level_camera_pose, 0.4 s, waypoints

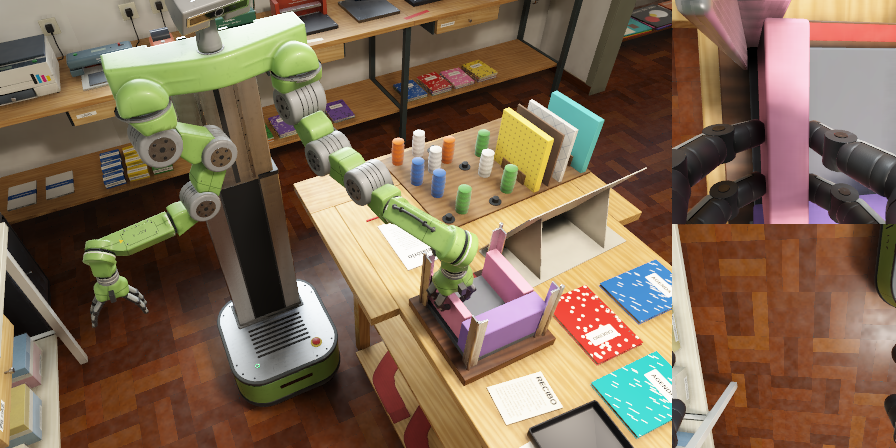R -738 1264 927, -11 99 -8, 91 14 40, 126, tips 18 -74 147, 18 74 147, -18 74 147, -18 -74 147. L 234 1069 797, 7 98 19, 92 -14 37, 19, tips 18 17 146, 18 -18 146, -18 -17 145, -18 18 145. Base. Camera 2070, -4 70 71, 100 6 0
R316816482489599492591514540126t500500500i500500500m500500500r500500500 L558767449507598519592486537019t500500500i500500500m500500500r500500500 B500500500

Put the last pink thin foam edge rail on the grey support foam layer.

R316816482489599493591514540126 L557768449507598519592486537004t500495498i500510496m500509497r500493498
